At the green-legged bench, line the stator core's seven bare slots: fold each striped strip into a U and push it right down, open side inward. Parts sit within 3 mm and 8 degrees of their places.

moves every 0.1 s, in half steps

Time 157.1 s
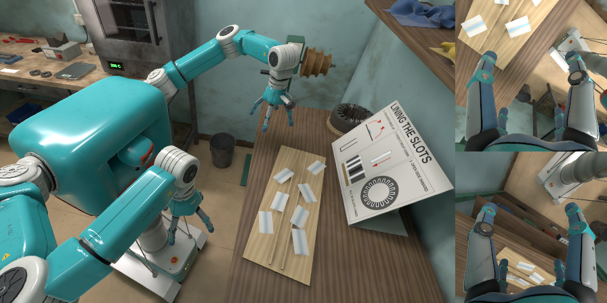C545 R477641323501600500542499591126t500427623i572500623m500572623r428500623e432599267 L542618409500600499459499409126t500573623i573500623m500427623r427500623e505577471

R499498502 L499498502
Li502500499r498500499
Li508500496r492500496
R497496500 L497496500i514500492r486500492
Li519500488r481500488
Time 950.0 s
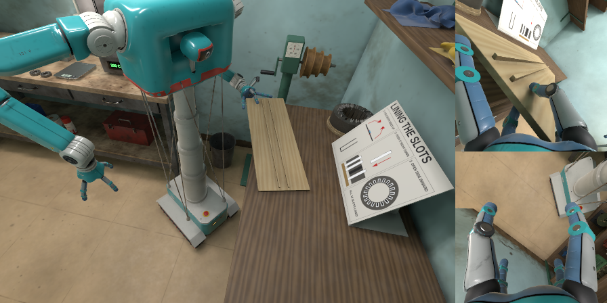C545 R384674374485597518593520469126t500427623i572500623m500572623r428500623e347566373 L542661496549512413502401487003t500505622i598500607m500488622r421500621e457614557

L487508500497498500500
L493502499e498498499
Le503498505
hold
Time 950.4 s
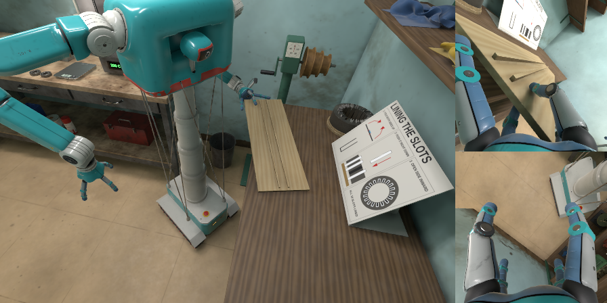C545 R384674374485597518593520469126t500427623i572500623m500572623r428500623e346566373 L540662496550511414502401489003t500505622i598500607m500488622r421500621e456614556

hold
hold
Le511496525
Le523492548
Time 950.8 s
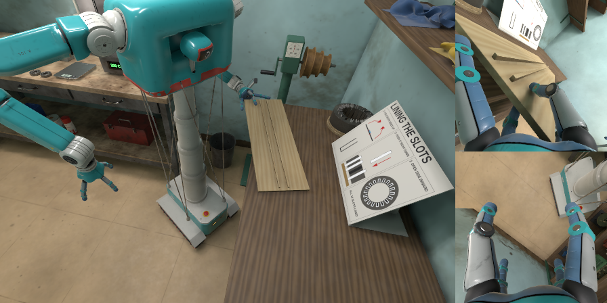C545 R384674374485597518593520469126t500427623i572500623m500572623r428500623e346566373 L540662496550511414502401488003t500505622i598500607m500488622r421500621e457614558

Le528490554
Le529488550
L497496500e530488546
L494500501e521492528
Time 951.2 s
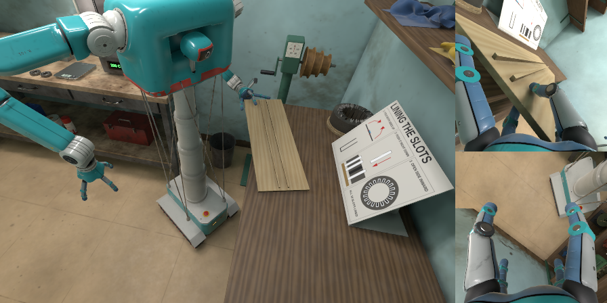C545 R384674374485597518593520469126t500427623i572500623m500572623r428500623e347566373 L540662496549511414502401488003t500505622i598500607m500488622r421500620e463611568

L494502501499500502500e506498508
L490504500497498500500e495502493
L487504500
L483508499497498500500
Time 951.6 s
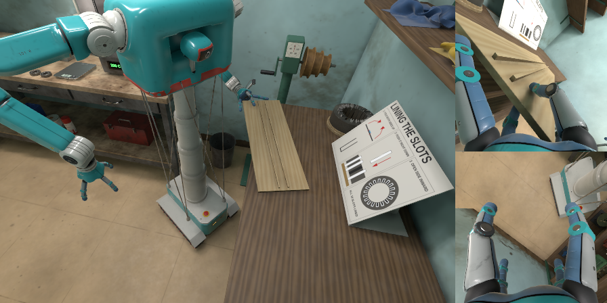C545 R384674374485597518593520469126t500427623i572500623m500572623r428500623e347566373 L538664496551510414502401490003t500505622i598500607m500488622r421500620e463611568

L480512499496498499500
L478514498496498499500
L480514499497496500500
L478512498497496500500
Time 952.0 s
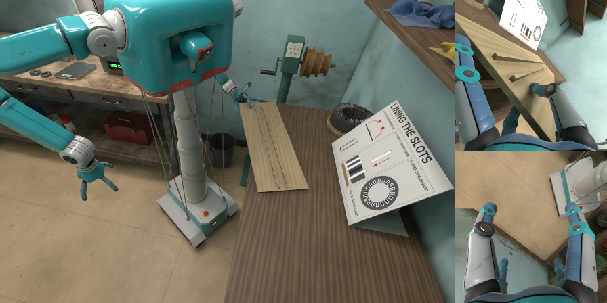C545 R384674374485597518593520469126t500427623i572500623m500572623r428500623e347566373 L534668495553508416503400492003t500505622i598500607m500488622r421500620e459612564

L478514498496498499500
L478514498496498499500
L481514497496496499500e486506470
L480514496496496499500e487506471
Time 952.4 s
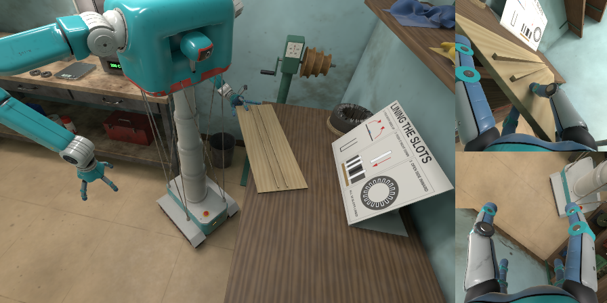C545 R384674374485597518593520469126t500427623i572500623m500572623r428500623e347566373 L529671495556505417502400496003t500505622i598500607m500488622r421500620e457613558

L480516493496496499500e497508482
L483514496e501506493
L484510497497498500500e503504497
L488506498497498500500e503504497
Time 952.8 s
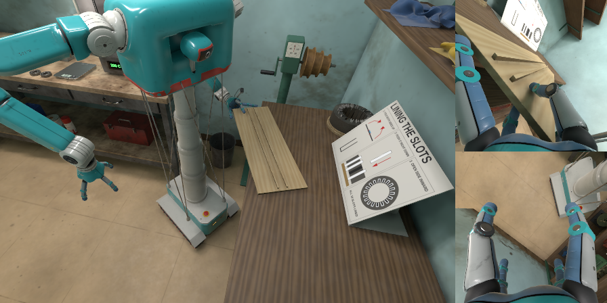C545 R384674374485597518593520469126t500427623i572500623m500572623r428500623e347566373 L526674494558503418502400498003t500505622i598500607m500488622r421500620e456614555

L491504498e501504496
L496502499e501504496
Le501502498
hold
hold
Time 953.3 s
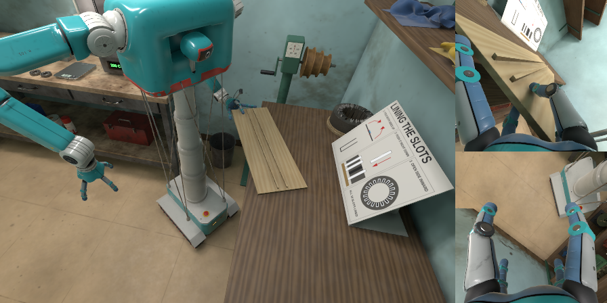C545 R384674374485597518593520469126t500427623i572500623m500572623r428500623e347566373 L525675493558502419502400498003t500505622i598500607m500488622r421500620e456615554

L499500502497500500500
L499506502
L500508500498500499500
L500506500498500499500
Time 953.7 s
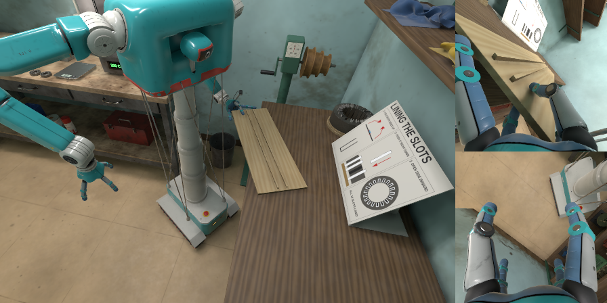C545 R384674374485597518593520469126t500427623i572500623m500572623r428500623e347566373 L525677494558501419501400500003t500505622i598500607m500488622r421500620e457616554

L500502500
hold
hold
Lt500501497m500506495r490500493
Lt500509499m500493500r488500492
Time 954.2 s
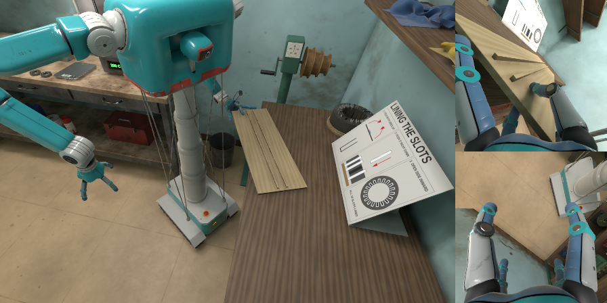C545 R384674374485597518593520469126t500427623i572500623m500572623r428500623e347566373 L525677494558500419501400500004t500506622i598500607m500488622r419500619e457616553

Lt500520505m500484505r488500492
L499498502t500525507m500484505r488500491
L499500502t500526505m500484504r492500493
Lt500526502m500483503r495500495
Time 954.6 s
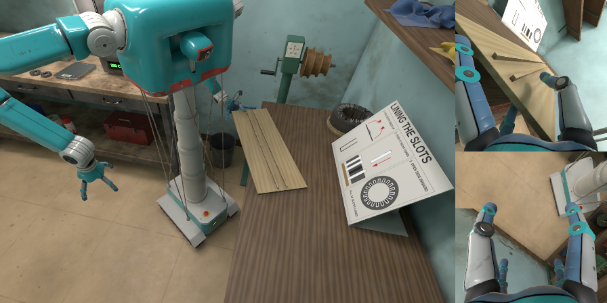C545 R384674374485597518593520469126t500427623i572500623m500572623r428500623e347566373 L525677494558500419501400500040t500528627i598500607m500474626r405500610e457616553

Lt500527499m500483502
Lt500525497m500483501
Lt500519496m500483499
Lt500513497m500483498
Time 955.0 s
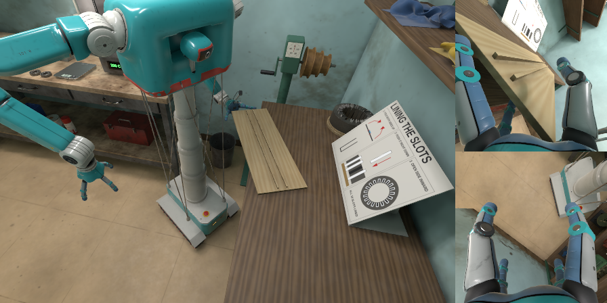C545 R384674374485597518593520469126t500427623i572500623m500572623r428500623e347566373 L525678494558500419501400500097t500563626i598500607m500452628r402500606e457616553

Lt500509498m500483497
Lt500507498m500484496
L499496502500502500500t500505499m500487497
L492488516498510499500t500502499m500490497
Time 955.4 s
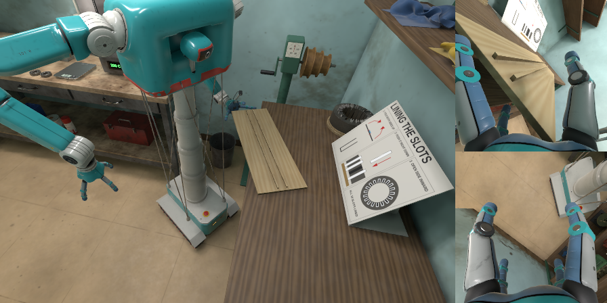C545 R384674374485597518593520469126t500427623i572500623m500572623r428500623e347566373 L525677494558500418501400500126t500573623i598500607m500433625r402500606e457616554

L484478531500520497500t500499500e504486532
L484476538503524497500e507482542
L488476537503526497500e516482550
L495476535501526498500
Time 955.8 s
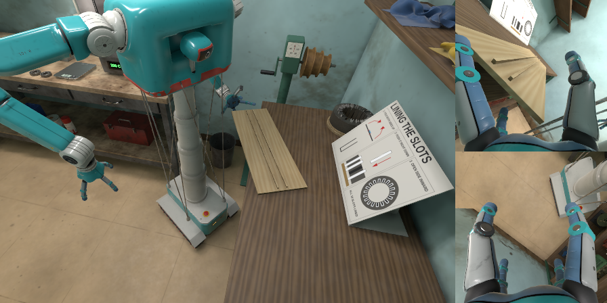C545 R384674374485597518593520469126t500427623i572500623m500572623r428500623e347566373 L522674500546500411499400500126t500572623i598500607m500428623r402500606e459613562

L500478534503524500500
L507480532504524498500
L513480529504526498500
L517480527507526498500
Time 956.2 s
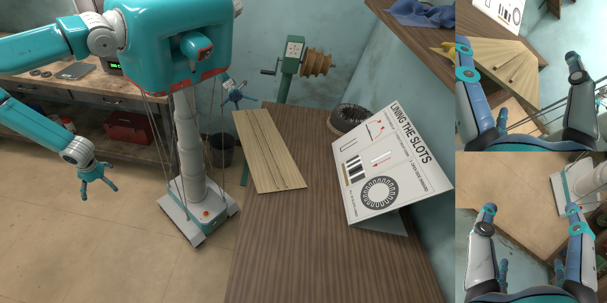C545 R384674374485597518593520469126t500427623i572500623m500572623r428500623e347566373 L522669507526502404498400497126t500572623i598500607m500427623r402500606e467610573

L521480525511524499500
L520482517511524499500
L518480507511524499500
L517480498513524497500
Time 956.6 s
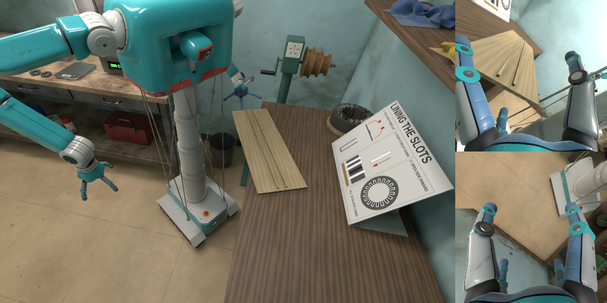C545 R384674374485597518593520469126t500427623i572500623m500572623r428500623e347566373 L526665511510509401496401491126t500572623i598500607m500427623r402500606e476606583

L514480493513524497500
L513480487513524497500
L513480487513522497500
L509486492507514498500
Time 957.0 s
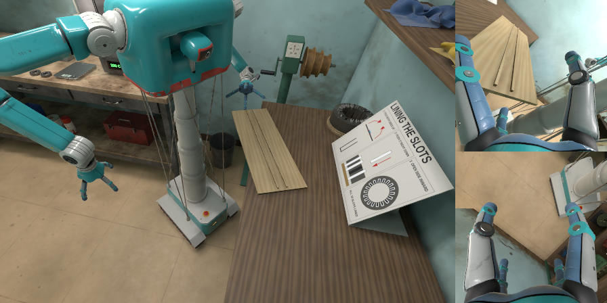C545 R384674374485597518593520469126t500427623i572500623m500572623r428500623e347566373 L529661509491520402491402481126t500572623i598500607m500427623r402500606e487603589

L503494497
hold
hold
L507496498501504498500
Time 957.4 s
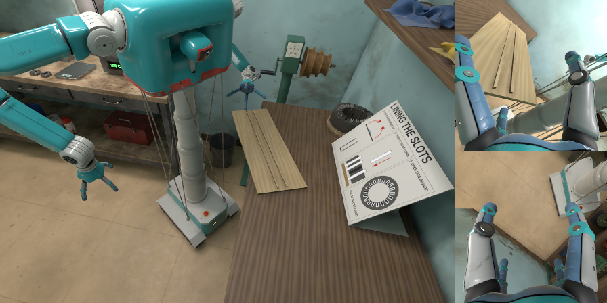C545 R384674374485597518593520469126t500427623i572500623m500572623r428500623e347566373 L529661508489520403490402481126t500572623i598500607m500427623r402500606e488602590

L515494497504510498500
L525492495505512497500
L532490493504510495500
L534490487502508494500
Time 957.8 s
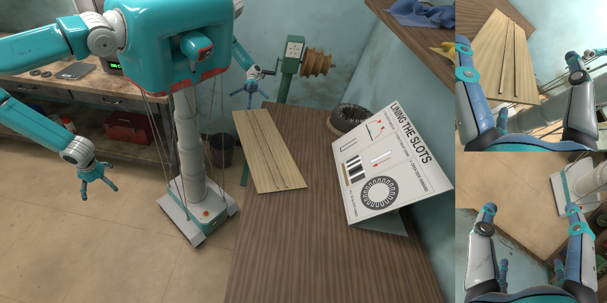C545 R384674374485597518593520469126t500427623i572500623m500572623r428500623e347566373 L534659507482524404487403479126t500572623i598500607m500427623r402500606e496603591

L531494484499506494500
L528496479499504494500
L524496471501504496500
L519496464m500501501e532514490
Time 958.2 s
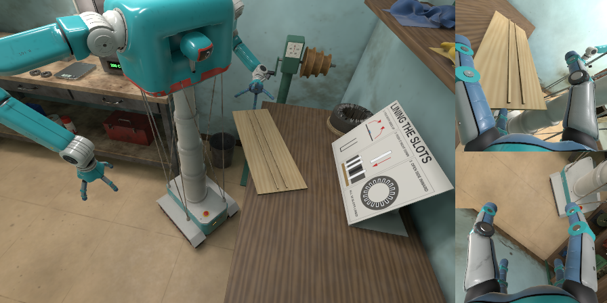C545 R384674375485597518593520469126t500427623i572500623m500572623r428500623e347566373 L540659503480525405482404478126t500572623i598500607m500425622r402500606e503605590

L519496461498502496500m500504502e529516487
L520496460497502495500m500507503e526518485
L520496460497502495500m500510504
L521496463497504495500m500513505
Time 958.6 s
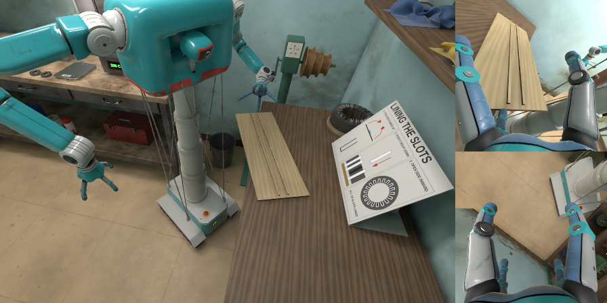C545 R384674374485597518593520469126t500427623i572500623m500572623r428500623e346566373 L544658496479526406480405478126t500572623i598500607m500425622r402500606e509608587

L522496464m500515505
L522496464498502496500m500515505
L524496465497502495500
L524496465m500509502
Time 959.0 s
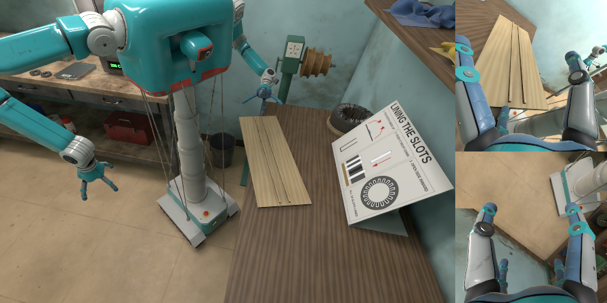C545 R384674374485597518593520469126t500427623i572500623m500572623r428500623e346566373 L548658490478526406477405479126t500572623i598500607m500431625r402500606e514611584

L524496465497502497500m500504501
L525496466498502496500m500499499
L525496466497502495500m500494498
L521498471m500491496
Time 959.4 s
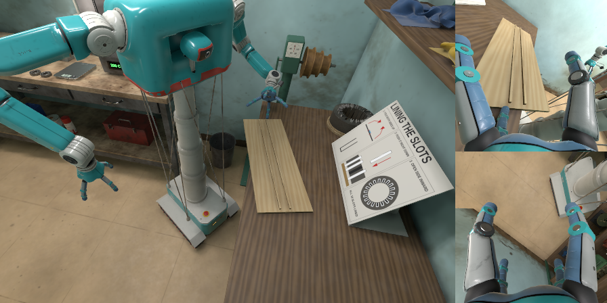C545 R384674374485597518593520469126t500427623i572500623m500572623r428500623e346566373 L554658483477526406474406480126t500572623i598500607m500430624r402500606e520614580

L517500480497502497500m500490496
Lm500492497
L502498494m500498500
Lm500502501
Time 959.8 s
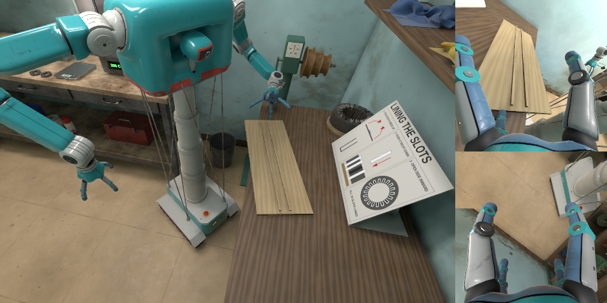C545 R384674374485597518593520469126t500427623i572500623m500572623r428500623e346566373 L557658480477526406473406480126t500572623i598500607m500422621r402500606e523615578

hold
L501500496
L507498488m500502501
L515496482497500497500
L526496472
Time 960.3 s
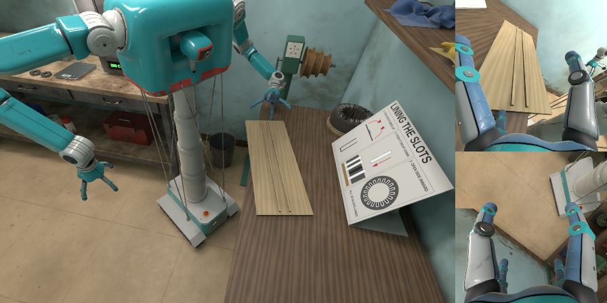C545 R384674375485597518593520469126t500427623i572500623m500572623r428500623e346566373 L558658479477526406473406480126t500572623i598500607m500422621r402500606e524615577

L532496464497502495500
L535496458
L535496458497500495500m500503502
L535496458
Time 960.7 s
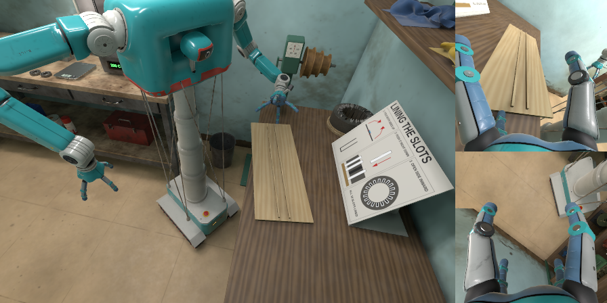C545 R384674374485597518593520469126t500427623i572500623m500572623r428500623e346566373 L565657472478526406470407481126t500572623i598500607m500420620r402500606e530618571

L533498457497496497500m500503502
L533498457497496497500
L532498459495496496500
L531498456495496496500m500503502
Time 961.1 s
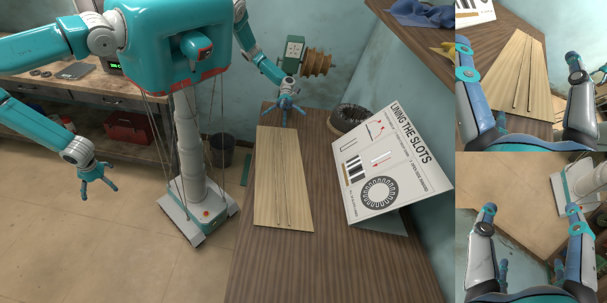C545 R384674374485597518593520469126t500427623i572500623m500572623r428500623e346566373 L572657464481526405469407481126t500572623i598500607m500419620r402500606e536620565

L529498456498494496500
L527498455498494496500m500503502
L526500454497494497500
L526498454
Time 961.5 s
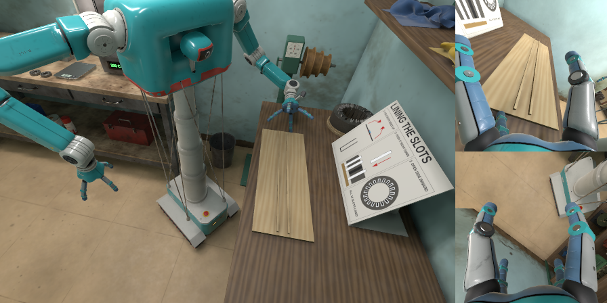C545 R384674374485597518593520469126t500427623i572500623m500572623r428500623e346566373 L579657455486526405468407479126t500572623i598500607m500419620r402500606e540623557

L523498454498496499500m500502501
L520498451498494499500e519506464
L517498452498494499500
L514496462498496499500
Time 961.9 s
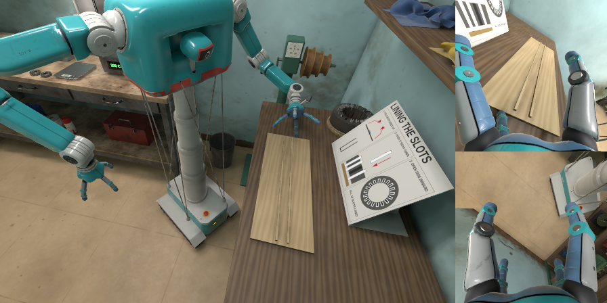C545 R384674374485597518593520469126t500427623i572500623m500572623r428500623e346566373 L584657445489526404468408478126t500572623i598500607m500420620r402500606e544624550

L509496471498496499500
hold
L498498493m500502501
hold
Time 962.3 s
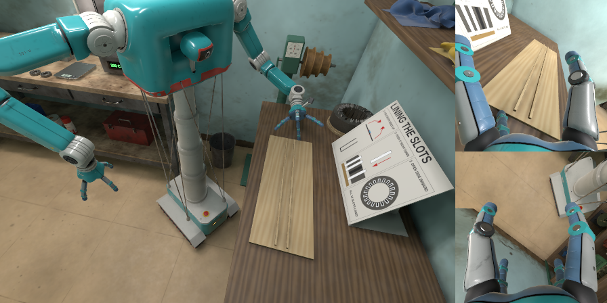C545 R384674374485597518593520469126t500427623i572500623m500572623r428500623e347566373 L585657442491526404468408478126t500572623i598500607m500420620r402500606e545624547

L498498499
Lm500502501
L502498491497500500500m500502501
L505498481497498500500m500503501
L511496468498496499500
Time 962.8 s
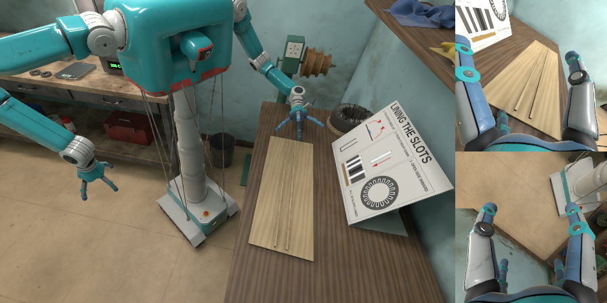C545 R384674374485597518593520469126t500427623i572500623m500572623r428500623e347566373 L586657439493526404469408478126t500572623i598500607m500421621r402500606e545625546

L515496460498496499500
L516496459m500502501
L516498459m500502501
L515498457
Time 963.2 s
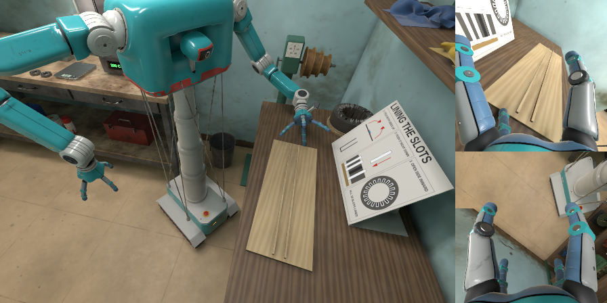C545 R384674374485597518593520469126t500427623i572500623m500572623r428500623e346566373 L590657431494525403468408478126t500572623i598500607m500425623r402500606e548625538

L513500456m500501501
L511500455
L512500458
L510500466
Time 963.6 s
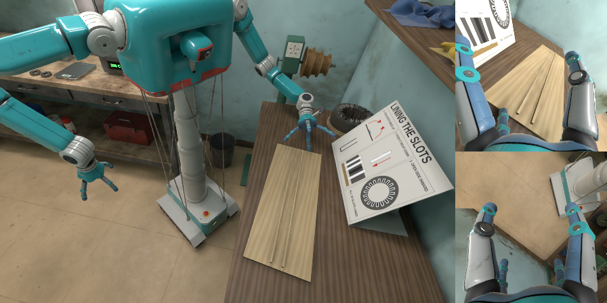C545 R384674374485597518593520469126t500427623i572500623m500572623r428500623e346566373 L592657423494526404468408477126t500572623i598500607m500425623r402500606e551624529

L506500474
L503500484
hold
hold
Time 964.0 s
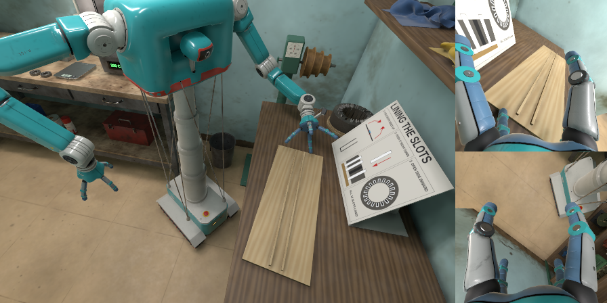C545 R384674374485597518593520469126t500427623i572500623m500572623r428500623e346566373 L593657420494526404468408477126t500572623i598500607m500424623r402500606e552624526

L488478505
L479454513
L469440518e512484557
L462436515
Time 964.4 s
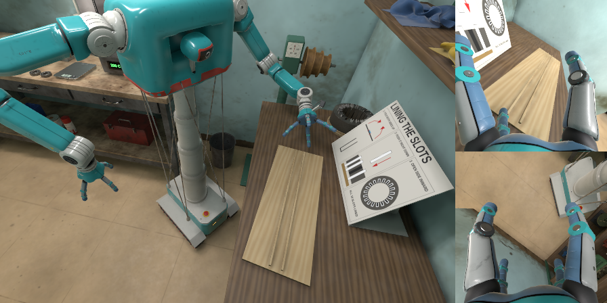C545 R384674374485597518593521469126t500427623i572500623m500572623r428500623e347566373 L590649422494525403468408478126t500572623i598500607m500425623r402500606e554622534

L455436501500500500500
L452438486
L451444475
L456452469
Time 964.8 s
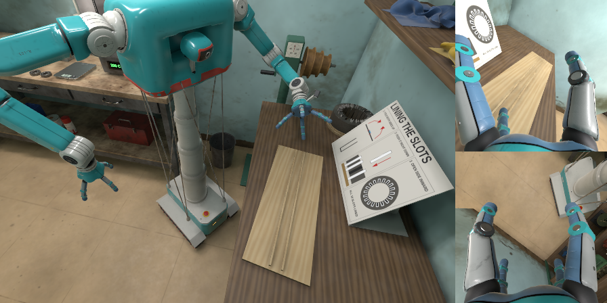C545 R384674374485597518593520469126t500427623i572500623m500572623r428500623e347566373 L579635419494525403468408478126t500572623i598500607m500425623r402500606e560615540

L471470479
hold
hold
hold
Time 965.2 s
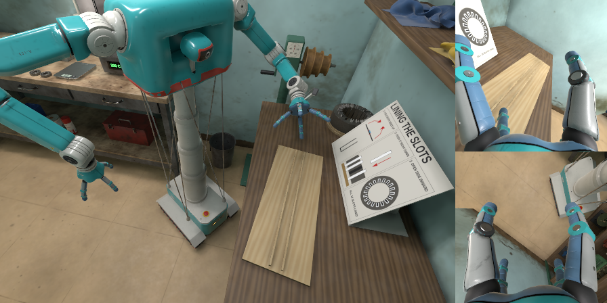C545 R384674374485597518593520469126t500427623i572500623m500572623r428500623e346566373 L576632417494525403468408478126t500572623i598500607m500425623r402500606e563613539

hold
hold
L502496501500498500500
L506496502498498496500
L509492505496496489500
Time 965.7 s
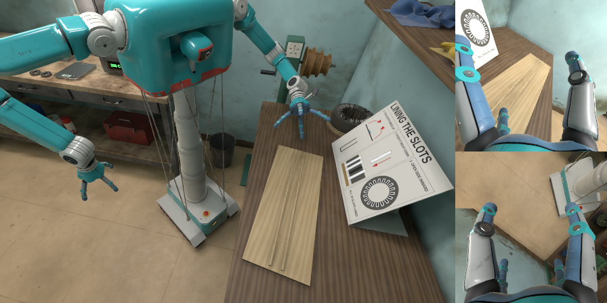C545 R384674374485597518593520469126t500427623i572500623m500572623r428500623e347566373 L577632417495525403467408478126t500572623i598500607m500425623r402500606e563613539

L515490507496494483500
L521486509494494476500
L528482513492492470500
L533478517491490464500
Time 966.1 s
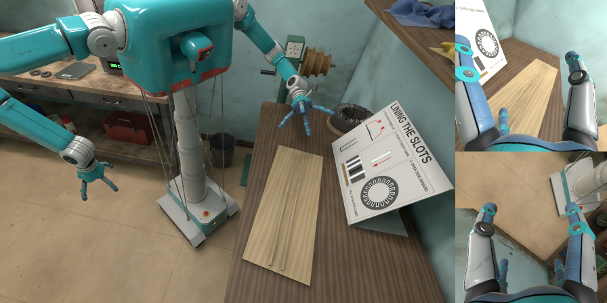C545 R384674374485597518593520469126t500427623i572500623m500572623r428500623e346566373 L582630419504520402453414480126t500572623i598500607m500425623r402500606e562613541

L535472521489490460500
L536466525489488454500
L537462531488486449500
L536456535488484443500
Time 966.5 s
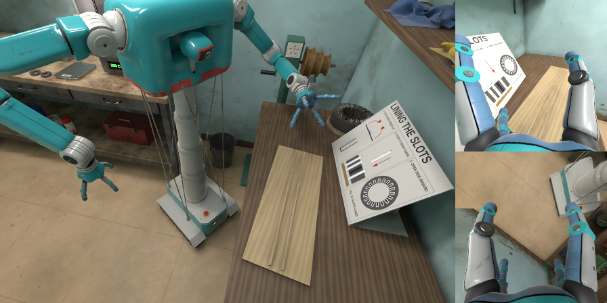C545 R384674374485597518593520469126t500427623i572500623m500572623r428500623e347566373 L590623424518509402428433481126t500572623i598500607m500425623r402500606e559614546

L535450539490484437500
L531446544489484431500
L524440549489484429500
L515432551489484429500e473508529
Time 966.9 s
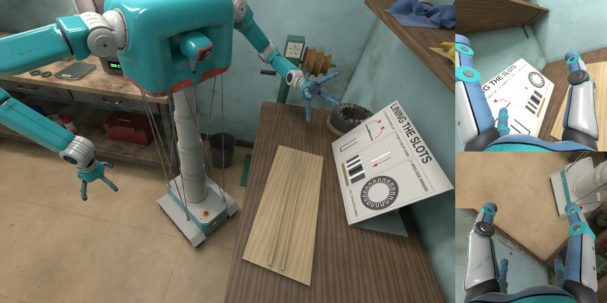C545 R384674374485597518593520469126t500427623i572500623m500572623r428500623e347566373 L597611434529490405407474474126t500572623i598500607m500425623r402500606e555615552

L506424552485484430500e470512524
L495418550482488433500e471510520
L483418548483490436500e472510518
L472424549484492435500e472510518
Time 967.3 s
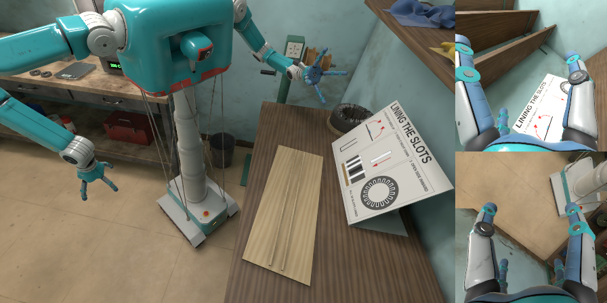C545 R384674374485597518593520469126t500427623i572500623m500572623r428500623e347566373 L596594445527465410408518465126t500572623i598500607m500425623r402500606e549617557

L463432550488494433500e472510518
L455444548494496432500e471508520
L449458546498496431500e469508518
L447474542503496430500e469506518
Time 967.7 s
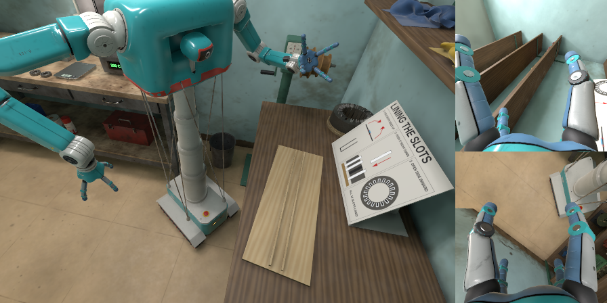C545 R384674374485597518593520469126t500427623i572500623m500572623r428500623e347566373 L586582455508451413429559461126t500572623i598500607m500425623r402500606e542619562

L448490537511496431500e469504518
L451506534518498434500e469504518
L456520531523498438500e469504518
L464532530526496441500e469502518
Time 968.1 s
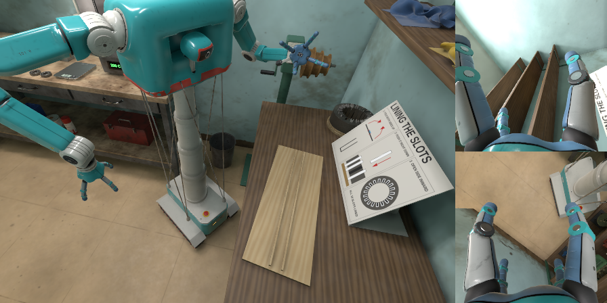C545 R384674374485597518593520469126t500427623i572500623m500572623r428500623e347566373 L575584463489464407467589469126t500572623i598500607m500425623r402500606e535619566

L474542531532494443500e471500520
L484550531536492447500e471500520
L493554533538492454500e472498518
L503558537540490458500e473498517
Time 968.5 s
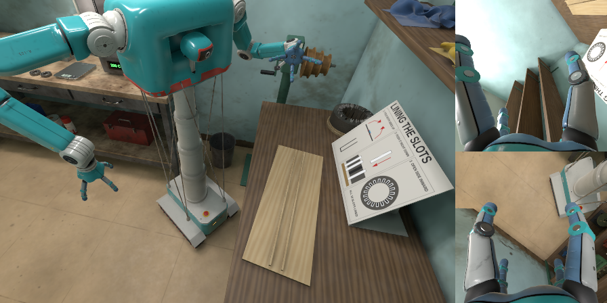C545 R384674374485597518593520469126t500427623i572500623m500572623r428500623e347566373 L571593469485490402502599490126t500572623i598500607m500425623r402500606e529619571

L511558540541490464500e474496515
L517554545541488466500e476496514
L520550548540486471500e477496515
L523546550538486477500e479496513
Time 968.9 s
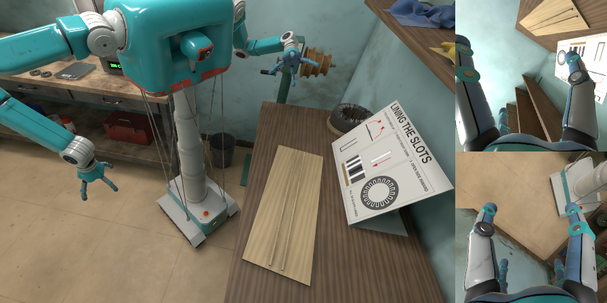C545 R384674374485597518593520469126t500427623i572500623m500572623r428500623e347566373 L574608479497527404529592525126t500572623i598500607m500425623r402500606e523619574

L524538549535488480500e483496512
L523534548531488482500e484496510
L521528544528488485500e485496508
L518520541526488488500e486496507
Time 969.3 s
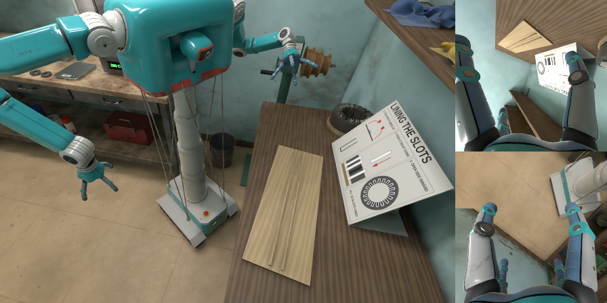C545 R384674374485597518593520469126t500427623i572500623m500572623r428500623e347566373 L579617490511549413538579549126t500572623i598500607m500425623r402500606e520618576

L515516536520490491500e489498507
L511512527514492493500e491500505
L509506518509494495500e495500503
L505502509e497498500
